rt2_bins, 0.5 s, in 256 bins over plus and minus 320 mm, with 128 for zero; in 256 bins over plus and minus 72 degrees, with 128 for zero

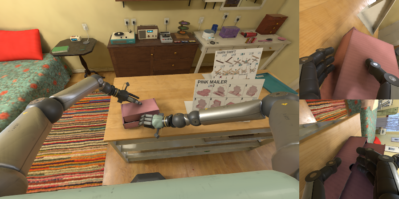R 456 5 891, 26 81 -53, 12 51 85, 34, tips 0 -27 145, 23 25 146, 0 25 146, -23 25 147. L 627 39 903, -8 -82 -57, -76 -32 56, 72, tips 0 47 145, 23 -42 147, 0 -42 147, -23 -41 146. Base. Head -5 50. Camera 128 -6 1527, 63 -5 -77, -8 -100 0

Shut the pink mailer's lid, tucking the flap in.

0 121 117 134 128 129 125 201 128 130 128 128 127 128 128 127 128 128 127 128 130 128 125 128 128 128 146 128 127 128 128 128 128 128 128 128 128 128 128 128 128 128 128 128
